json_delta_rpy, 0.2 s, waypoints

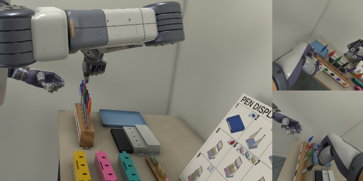R 554 120 962, 17 26 -95, 72 63 30, 0, tips 21 44 80, 17 47 124, 7 43 75, -10 40 66, -22 39 60. L 537 262 900, 12 -93 -34, -99 -13 0, 7, tips 18 -31 106, 18 -63 108, 6 -44 74, -10 -41 66, -22 -39 60. Camera -258 -826 1245, 73 64 -23, 68 -73 13

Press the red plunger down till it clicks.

{"right": {"position": {"x": 0.0, "y": -0.3, "z": -0.8}, "rotation": {"roll": 0.2, "pitch": -0.6, "yaw": 0.0}, "thumb": {"thumb_x": 0.0, "thumb_y": 0.1, "thumb_z": -0.2}, "index": {"index_x": -0.5, "index_y": 1.6, "index_z": 0.8}, "middle": {"middle_x": 0.0, "middle_y": 0.0, "middle_z": -0.1}, "ring": {"ring_x": 0.0, "ring_y": -0.3, "ring_z": 0.1}, "little": {"little_x": -0.4, "little_y": -0.3, "little_z": 1.3}}, "left": {"position": {"x": 0.1, "y": -0.3, "z": 0.0}, "rotation": {"roll": 0.1, "pitch": 0.2, "yaw": 0.0}, "grip": 0.08, "thumb": {"thumb_x": 0.2, "thumb_y": 0.4, "thumb_z": 0.6}, "index": {"index_x": 0.0, "index_y": -0.2, "index_z": 0.0}, "middle": {"middle_x": 0.0, "middle_y": 0.0, "middle_z": 0.1}, "ring": {"ring_x": 0.0, "ring_y": -0.1, "ring_z": 0.1}, "little": {"little_x": 0.2, "little_y": 0.1, "little_z": 0.0}}}
